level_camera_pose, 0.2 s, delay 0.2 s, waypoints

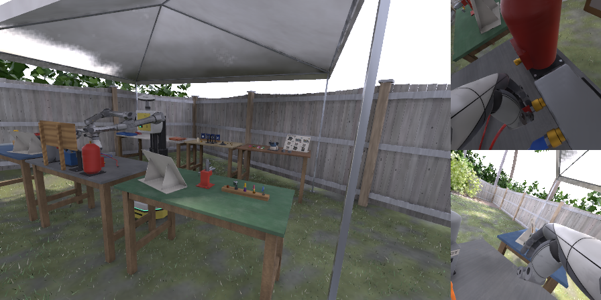R -1799 353 2250, -44 88 -19, -90 -43 11, 28, tips 15 29 134, 25 73 135, 7 73 135, -11 44 71. L -1310 453 1856, -42 91 6, -84 -41 36, 12, tips 16 -37 134, 24 -65 136, 5 -66 135, -11 -47 60. Base. Camera 586, 1 19 98, 100 -4 0
R050588813456588481410457511028t500500500i500500500m500500500r500500500 L173613714458591506416459536012t500500500i500500500m500500500r500500500 B500500500

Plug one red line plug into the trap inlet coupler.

R050589812456588481410457511028 L172613713458590505416459536001t503472488i498516494m500511495
